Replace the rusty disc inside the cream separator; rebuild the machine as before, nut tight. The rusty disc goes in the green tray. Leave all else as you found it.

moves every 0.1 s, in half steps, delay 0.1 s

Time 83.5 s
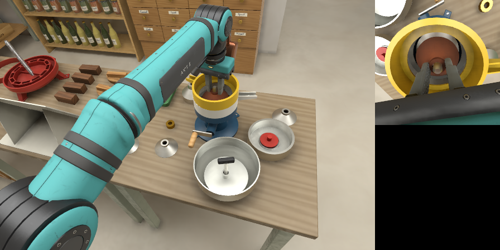C551 R505630390500600500413500549028

R490388506
R479392516
R452410541
R424434564
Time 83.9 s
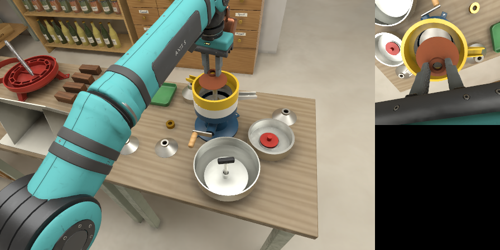C551 R502612392500600500413500549028

R399466581
R388496586
R387522585500498500500
R390540581
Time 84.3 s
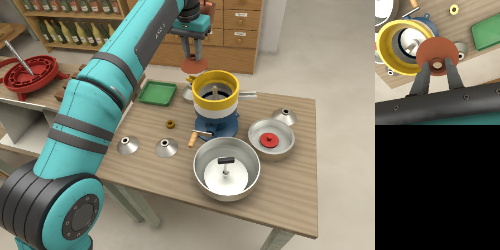C551 R485610407500600500413501549028

R395560578501496502500
R399572573501494502500
R405584568501492502500
R410594565500492500500
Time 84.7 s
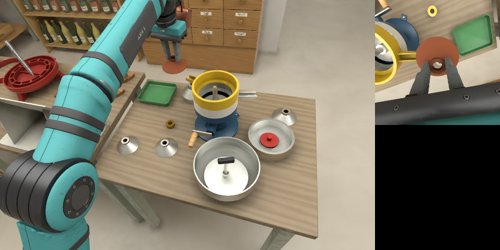C551 R468622420500600499411500546028

R417600561502494499500
R422606558502494499500
R428610558502494499500
R432612557501494502500
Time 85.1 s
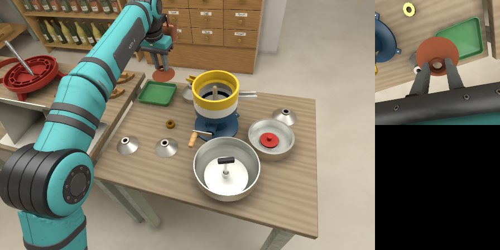C551 R454640430501600500410501543028

R436608552501494502500
R440602547
R454580534500496500500
R467556524
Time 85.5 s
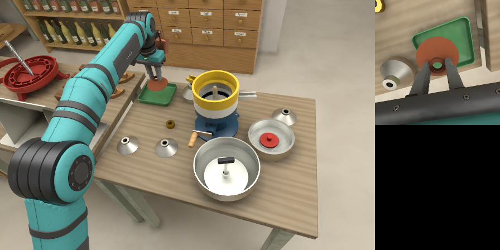C551 R444657439500600500408500540028

R483530512
hold
hold
hold
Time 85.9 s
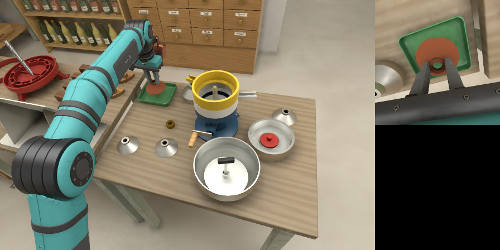C551 R442661440500600500408500540028

R499496498
hold
hold
R501496497
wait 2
R501510497
R503524497
R502542495
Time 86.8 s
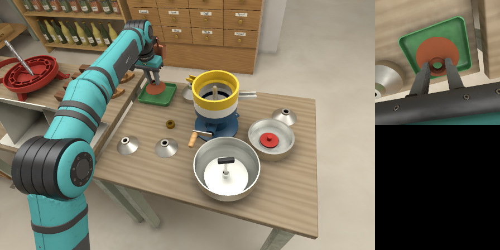C551 R443663440500600500408500540028

R502552495
R501548497502500499500
R501538497
R499520498
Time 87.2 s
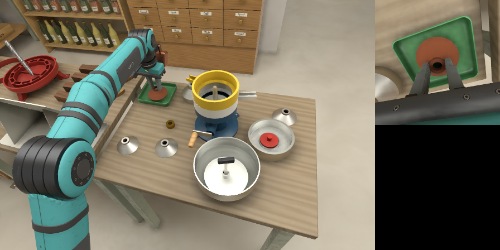C551 R443672440500600500408500540028

hold
hold
hold
R500498500500500500518
hold
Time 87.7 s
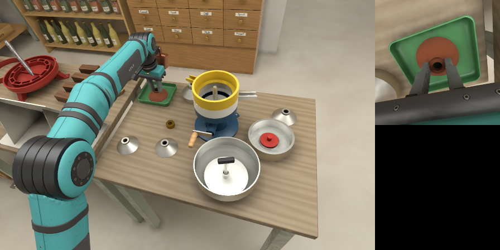C551 R443673440500600500408500540028

hold
hold
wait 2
R501484497
R499470494
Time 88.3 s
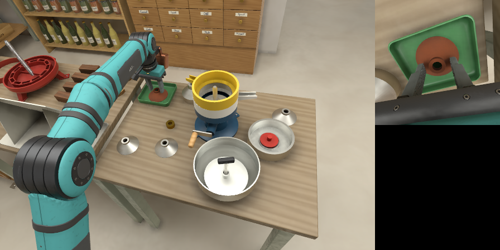C551 R443673440500600500408500540046

R494444481500498500500
R486428462
R473424433500494500500
R465436406500494500500
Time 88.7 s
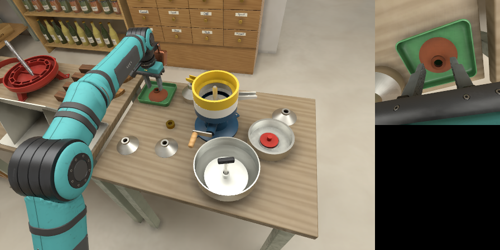C551 R442664437500600500408500539046

R457458388500492500500
R454480381500492500500
R452498377500490500500
R452508377500490500500
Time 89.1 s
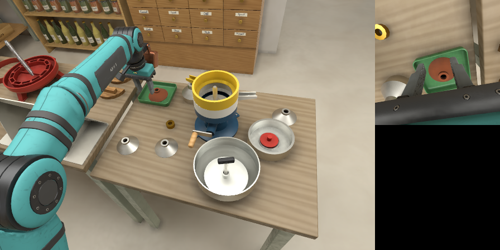C551 R434658416501600500406500534046

R453514375500490500500
R453516375498492501500
R453516374498492501500
R453516376500492500500
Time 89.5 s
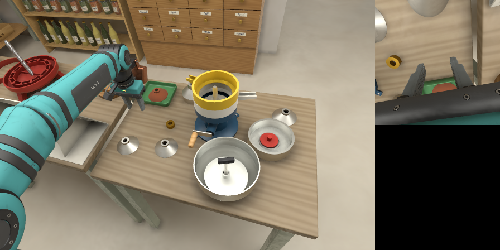C551 R427661398501600500404500529046

R456514382500492500500
R463512392
R473508416498496501500
R480506441
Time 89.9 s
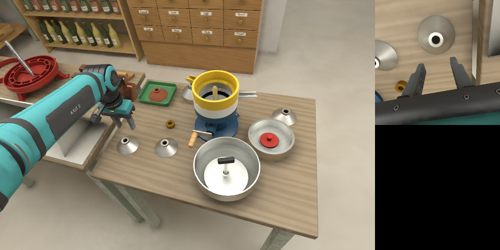C551 R419663378501600500403501526046

R489502468
hold
hold
hold
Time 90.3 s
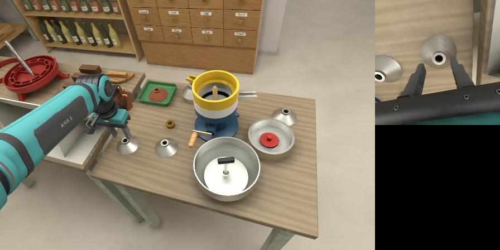C551 R418664373501600500403501525046

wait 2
R499506502
R499516504
R498532507
R499542504
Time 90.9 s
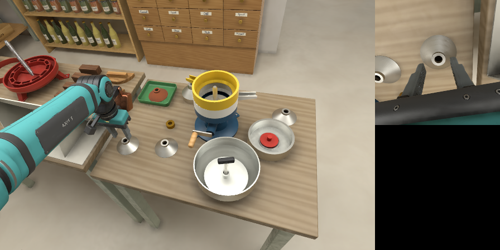C551 R417667374500600500403501525046

R499542502
R500536500
hold
R501508498
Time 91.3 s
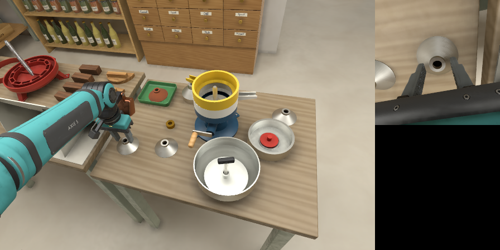C551 R417673374500600500403501525046

hold
hold
R500498498
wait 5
R501498498500500502460
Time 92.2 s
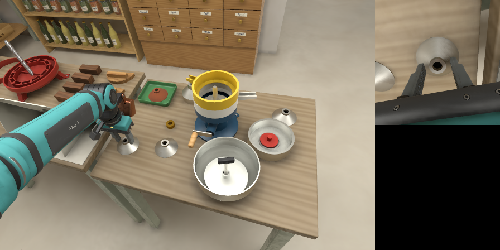C551 R417674374500600500403501525046

R501498498500500502460
R501498498502500500460
hold
R500492500
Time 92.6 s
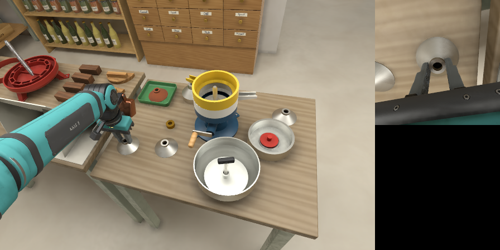C551 R417674374500600500403500525029

R500480500
R504456501
R515426502500502500500
R533404508
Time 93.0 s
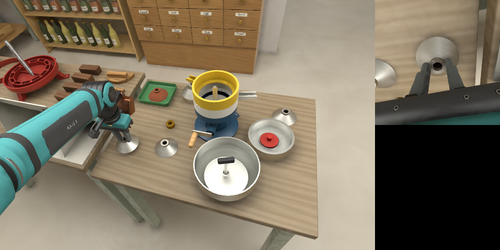C551 R419666375501600500403500525029

R553392513500504500500
R571392517500506500500
R584396519500508500500
R591400520500508500500
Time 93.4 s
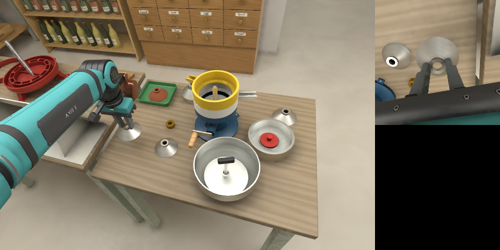C551 R430648378500600500404500529029

R597404519500506500500
R599408516500506500500
R603410514500508500500
R604412510499508498500
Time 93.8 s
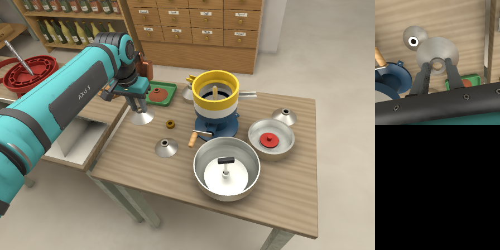C551 R445635381500600500405499532029

R606414507499508498500
R608418506499508498500
R611422506500508500500
R617432509500508500500
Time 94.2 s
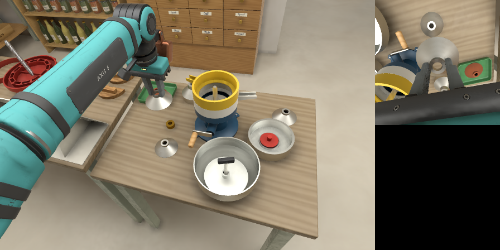C551 R463621382500600500407500537029

R622446515500506500500
R627460520499506498500
R629478524499506498500
R626494525499506498500
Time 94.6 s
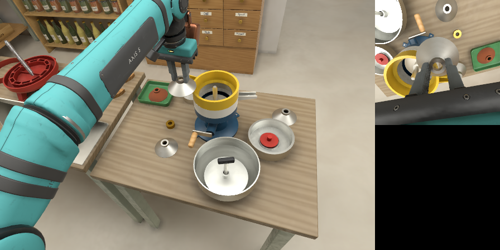C551 R487614386500600500409500541029

R617510523500506500500
R598518518
R571520511
R543514507501502497500
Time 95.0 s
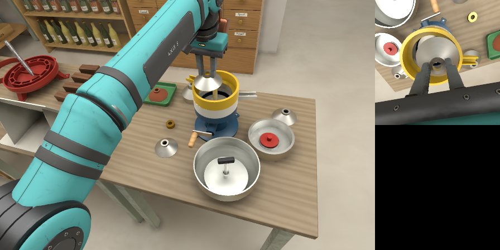C551 R504617389499600500409499542029

hold
hold
R499500498500500500500
hold
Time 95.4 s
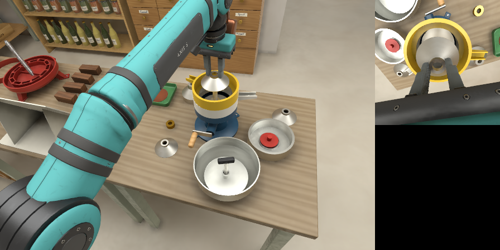C551 R505618390500600500410500543029

hold
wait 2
R495496498
hold
hold
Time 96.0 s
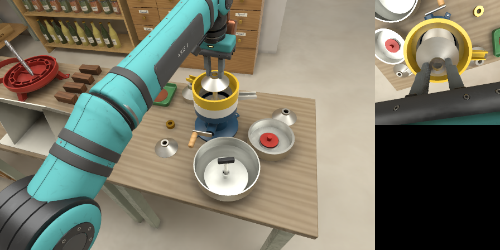C551 R505618390500600500410500543029

hold
R497496499
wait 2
R497510499
R497524499
R497546499
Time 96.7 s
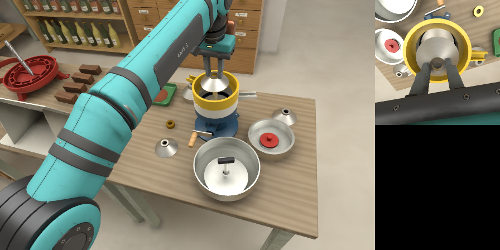C551 R505619390500600500410500543029

R497562499
R497574499
R497578499
R496576497
